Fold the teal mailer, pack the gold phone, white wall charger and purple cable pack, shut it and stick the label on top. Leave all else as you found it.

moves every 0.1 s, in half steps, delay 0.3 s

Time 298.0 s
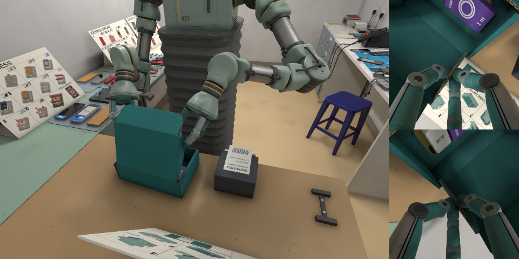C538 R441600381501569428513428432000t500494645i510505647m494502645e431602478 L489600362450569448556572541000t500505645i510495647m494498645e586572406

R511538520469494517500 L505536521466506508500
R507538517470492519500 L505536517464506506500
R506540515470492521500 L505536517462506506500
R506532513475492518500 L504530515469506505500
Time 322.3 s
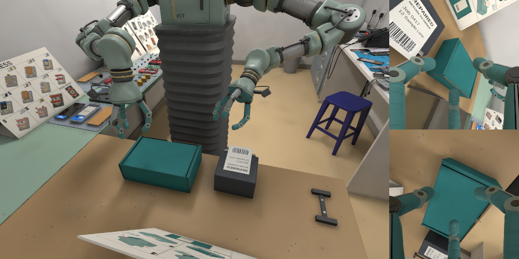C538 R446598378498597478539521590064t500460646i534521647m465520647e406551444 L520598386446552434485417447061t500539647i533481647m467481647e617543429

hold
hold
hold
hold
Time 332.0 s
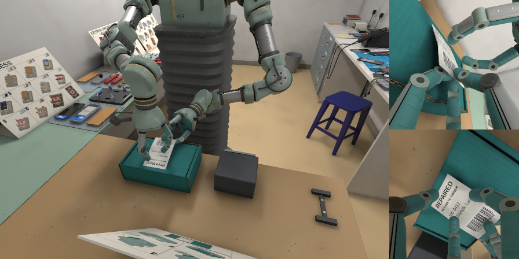C538 R464613366497599489528511595049t500467647i528517647m472516647e433551436 L470616384439516422496401483000t500506646i505496645m495496645e573587432

R499518506500500500500m499502501
Rm498504501 Li468520468
Ri502505502
Ri502506503m497506502
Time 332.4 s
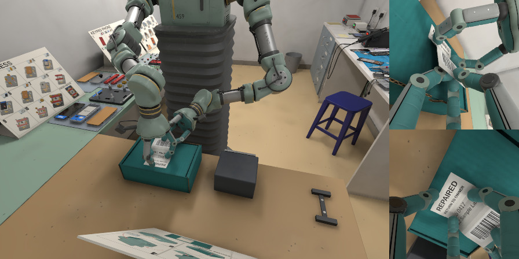C538 R465618366497599490527510596047t500467647i527513645m473513646e437553436 L470616385439516422495402483000t500506646i505496645m495496646e573587432

Ri503507503m497507503 Li469519469
Ri503508503m496508503
Ri504509503m496509503
Ri504510503 L498498498
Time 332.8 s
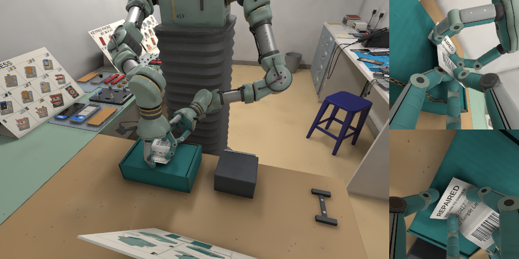C538 R465618366497599490527511596045t500467647i527512645m473513645e437553436 L470616385439516422496402483000t500506646i505496645m495496646e573587432

Ri505510503m495510503
Ri505511503
Rm494510503
Ri506512503m494511503
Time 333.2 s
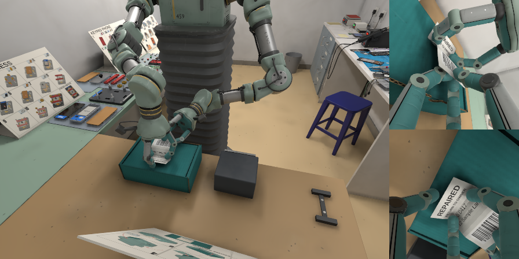C538 R465618366497599490527511596046t500467647i527513646m473514646e437553436 L470616385439516422496401483000t500506646i505496645m495496645e573587432

Ri507512502m493511502
Ri507513502m493511502 Lt500485491i482511487m518511486
Ri508513502m493512502 Lt500499500i499500500m501500500
Rm492512503 Lt500501500i501499500m499499500
Ri508514503 Lt500502500i502499500m498499500
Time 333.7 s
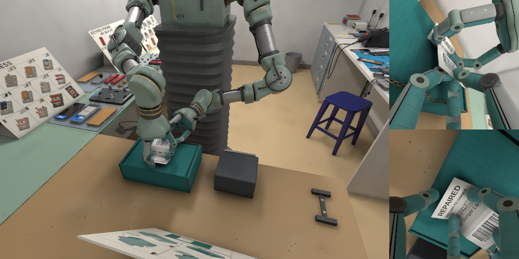C538 R465618366497599489527511596046t500467647i526514646m473515646e437553436 L470616384439516422496401483000t500506646i505496645m495496646e573587432

Ri508513503 Lt500503499i503499499m498500499
Rm492511503 Lt500506499i506497500m496499499
Lt500506500i508496502m496499500
Ri506509501 Li510495503
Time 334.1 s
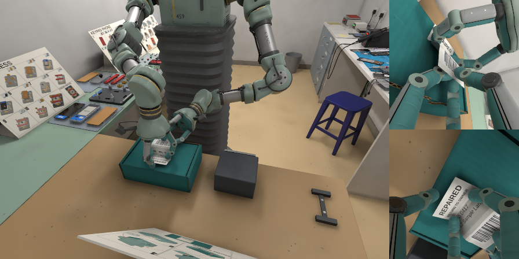C538 R465618366497599489527511596049t500467647i527516646m472516646e437553436 L470616384439516422496401483002t500509647i506495645m492494646e573587432

Rm494508501 L502500502t500501501i510495504m497499501
Ri506507501 L509502510i511494503
L514502515i510494503
Ri506505501m495507501 L519504521i510494503
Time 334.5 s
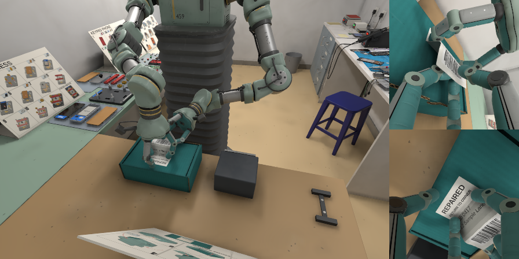C538 R465618366497599490527511596052t500467647i529520647m471518647e437553436 L469616384439516422495401483011t500515646i509495644m489493646e573587432

L525498522502500498500i509494504
Ri505503501m496506501 L533486520504500499500e533486497
Ri504501502 L553470509513502498500
Ri503500502m497505502 L575458501521506497500i499502500
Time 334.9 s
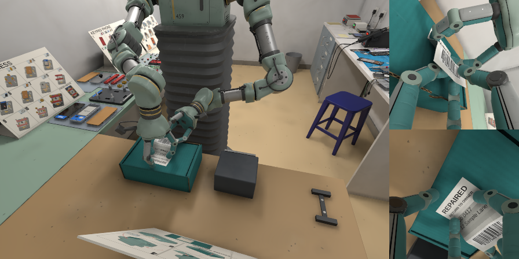C538 R465618366497599490527510596054t500467647i529523647m470518647e437553436 L471616387439516422495401483014t500515647i513492646m487492647e574588433

Ri502498502 L593454491529508495500i494504498
Ri502497501m498504501 L600456486532508493500
Ri501496501m498504501 L601460479532504493500
Ri501495501m498504501 L598466474530500491500i498501499
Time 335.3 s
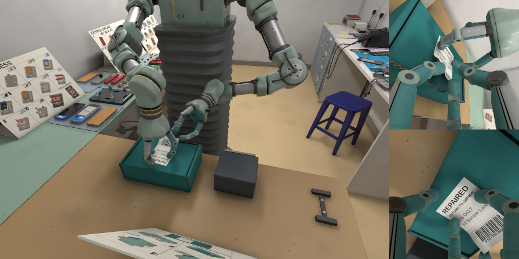C538 R465618366497599490527510596055t500467647i530524647m470519647e437553436 L483610388438525426493404474018t500515647i518489648m487492647e585582431

Ri500494501m498503501 L598470470528496489500
Ri500493500 L598472470528494489500i499501500
Ri499492500 L594472469526494488500
Ri499491500m499503501 L586474472524496490500
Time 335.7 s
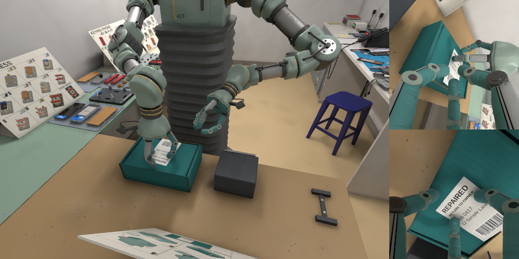C538 R465618366497599490527510596055t500467647i530523647m470518647e438553436 L502604384438543434487412455015t500515647i514492647m487492647e604563428

Ri500491500 L562480480517498493500
Ri500492500 L532488491
Ri500494500m499502501
hold
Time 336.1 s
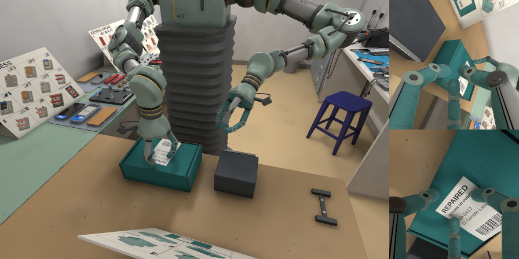C538 R466618366497600490527510596052t500467647i530518647m470518647e437553436 L520600379444557440483421440014t500515647i513493647m487492647e616544430

L498498500
Ri499499501
R495506505
R495504503i499500501m499501502
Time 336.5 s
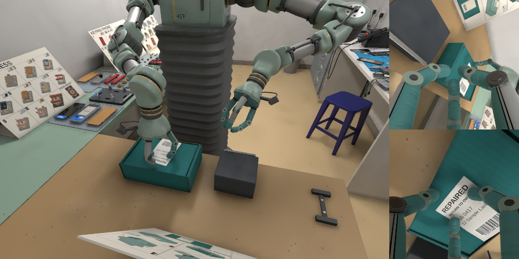C538 R466618366498599490527510596050t500467647i529513646m471518647e437553436 L523599378444559441483423439014t500515647i513493647m487492647e619540431

R496502501498496502500i500501500m500501501
R496502499496494501500i500501500
R497504495491490503500i500501500m500500501
R495502493491488503500i500501500m500499501
R495502493491486503500i500501500m500497501
R495504493491488503500i500501500
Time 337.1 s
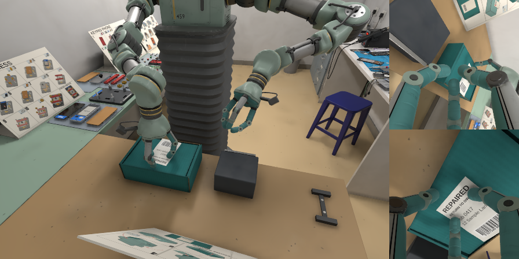C538 R466618366498599489525511596050t500467647i528514647m471519647e437553436 L523599378444559441483423439014t500515647i513493647m487492647e619540431

Rm500495500
Rm499495500
Ri501501500m499494500
Rm499495500
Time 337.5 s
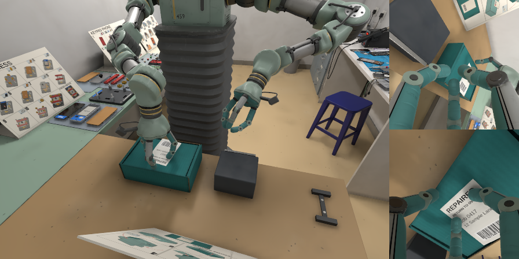C538 R466618364498599484516516597051t500467647i528516647m472521647e435554436 L523599378445559441483423439014t500515647i513493647m487492647e619540431

R495504503
R495506503m499497500
R495508503
R496508501498500502500i503500501
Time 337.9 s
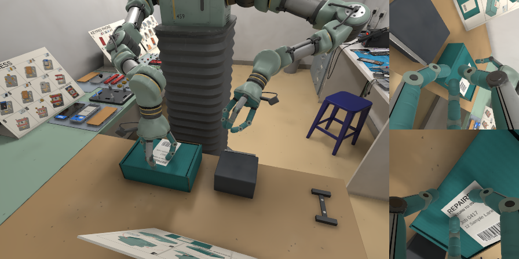C538 R466618364498599483515517597049t500467647i527517646m472516647e435554437 L523599378445559441483423439014t500515647i513493647m487492647e619540431

R496508499496496501500m499500501
R495508495496494501500
R495508493494492501500
R495508491494492501500i503498501m498500501
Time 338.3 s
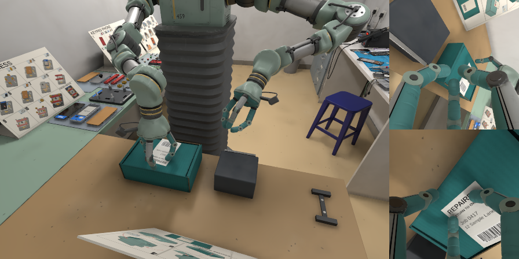C538 R466618363497598483515517597049t500467647i527517646m472514646e436554437 L523599378444559441483423439014t500515647i513493647m487492647e619540431

R495508491492490501500i503497502
R495508493m497500501
R494510497496496501500i504497502
hold
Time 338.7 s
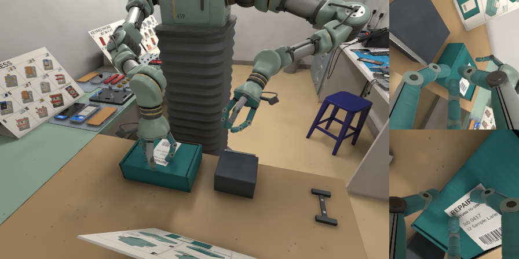C538 R466618362498598480509520598049t500467647i528518646m472516646e436554437 L523599378445559441483423439014t500515647i513493647m487492647e619540431

Rm497500501
hold
R493508503 Lt500504500i503498500m497498500
R495496507500502500500i505499501 Lt500512500i510494500m489494500
R497484518502508498500 Lt500520500i517490500m483490500
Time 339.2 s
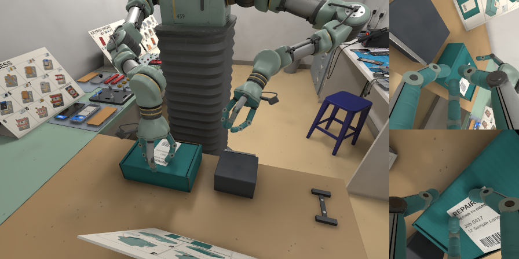C538 R466618361498598478506522597049t500467647i528516646m472516646e436554437 L523599378444559441483423439014t500515647i513493647m487492647e619540431

R505480541511524494500 Li515491500m485492500
R511484567522540492500i499501500m500501500
R514498575526544492500i497502500m502501500 Lm496498500
R509510564523538496500i497501499m502500499
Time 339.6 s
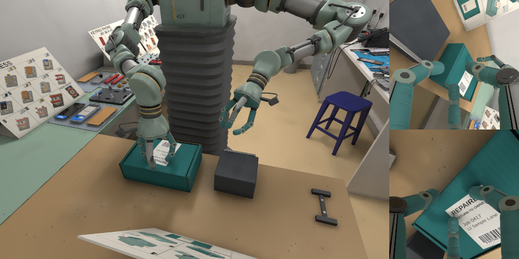C538 R465617362498598480510520597052t500467647i532515647m470516647e434554437 L523599377445559442483423438043t500531647i525486647m475485647e619540431

R505520539514522498500
R503520517506510499500
R501504506
R501486508
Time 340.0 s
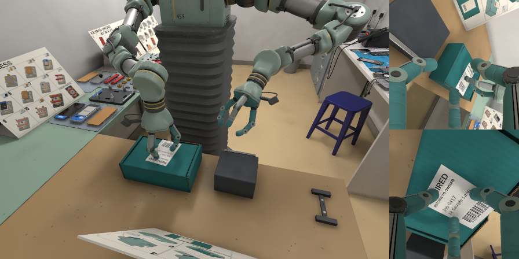C538 R468617375499600495535505593050t500467647i529516647m471516647e431556438 L523599378444559441483423439056t500536647i531482647m469482647e619540431

R505486521
R509494530
R507510528
R502516514
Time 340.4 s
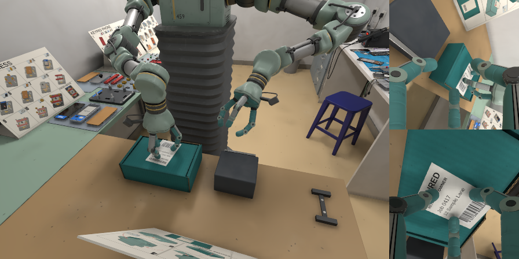C538 R468618376499600496537504593050t500467647i529516646m472516646e432557438 L523599378445559441483423439056t500536647i531482647m469482647e619540431

R499500506
R501488508
R505488519m500501501
R509496528
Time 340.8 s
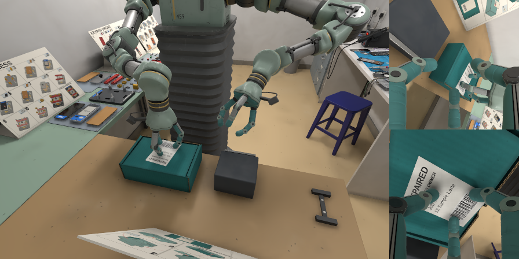C538 R470619380499600496537504593050t500467647i529516646m472516646e430559440 L523599378444559441483423439056t500536647i531482647m469482647e619540431

R508508526
R504516515
R499512506
R497508504
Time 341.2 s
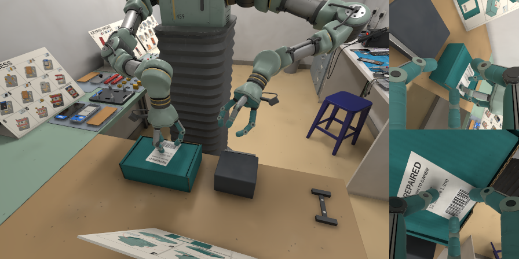C538 R471618382499600496537504593050t500467647i529516646m471517647e428559441 L523599377445559441483423439056t500536647i531482647m469482647e619540431

R498490502i499501501
R493470503
R476446510498504500500
R454434519496510499500
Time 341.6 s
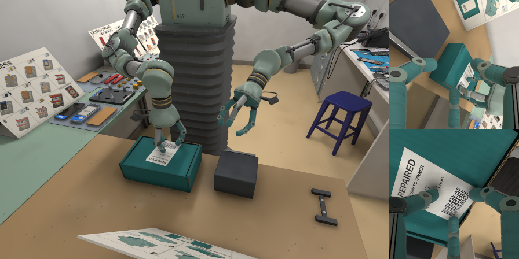C538 R472619384499600496537504593049t500467647i529515646m472515646e428560441 L523599378445559441483423439056t500536647i531482647m469482647e619540431

R426440532496520499500
R402452540494526501500
R387460544494528501500
R385464543494528499500
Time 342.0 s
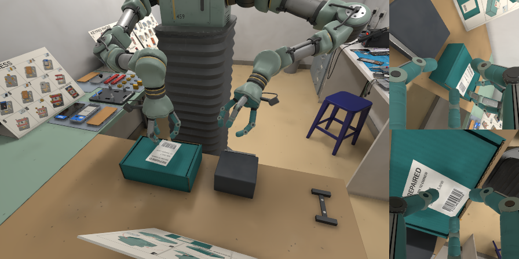C538 R466610385499600495541505591050t500467647i528516647m472517647e421557441 L523599378444559441483423439056t500536647i531482647m469482647e619540431

R385464543494528499500
R387464542494528499500
R398466539494526499500
R413470534494522499500
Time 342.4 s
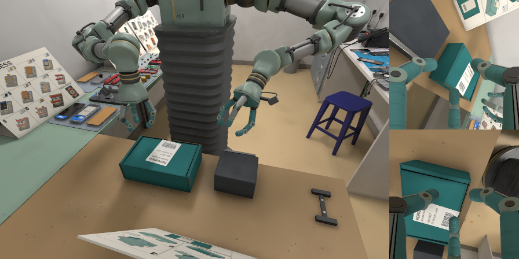C538 R445603393498600490557509581050t500467647i528516647m472517647e401553449 L523599378444559441483423439056t500536647i531482647m469482647e619540431

R445480523496514499500
R476490510
R495498503
hold
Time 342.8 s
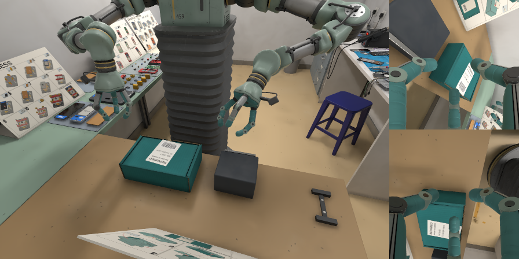C538 R426597400496599486570512570050t500467647i528516647m472517647e384548460 L523599378445559441483423439056t500536647i531482647m469482647e619540431

hold
hold
hold
L499496506
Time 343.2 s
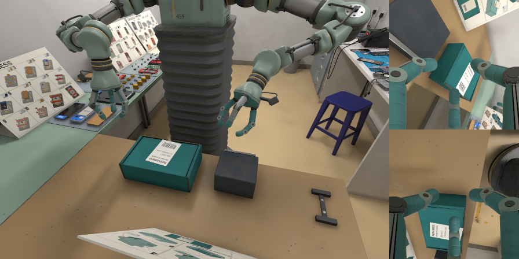C538 R425597400496599486571512570050t500467647i528516647m472517647e382547462 L523599378445559441483423439056t500536647i531482647m469482647e619540431

L499498506
hold
hold
hold
hold
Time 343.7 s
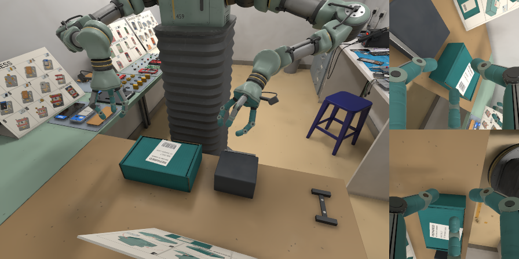C538 R425597400496599486571512570050t500467647i528516647m472517647e382547462 L523599378445559441483423439056t500536647i531482647m469482647e619540431

hold
hold
hold
hold
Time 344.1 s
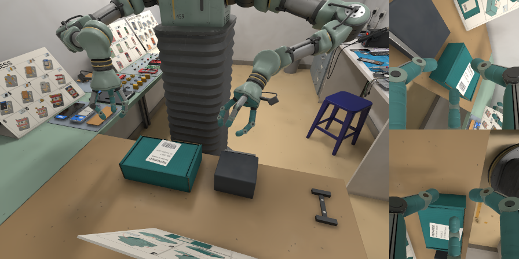C538 R425597400496599486571512570050t500467647i528516647m472517647e382547462 L523599378445559441483423439056t500536647i531482647m469482647e619540431

hold
hold
hold
hold
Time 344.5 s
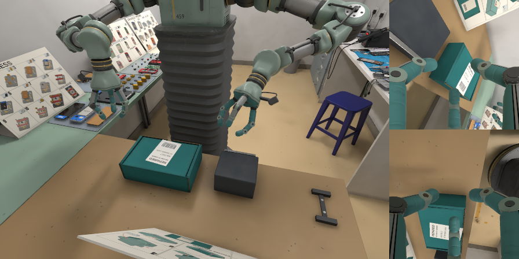C538 R425597400496599486571512570050t500467647i528516647m472517647e382547462 L523599378445559441483423439056t500536647i531482647m469482647e619540431

done
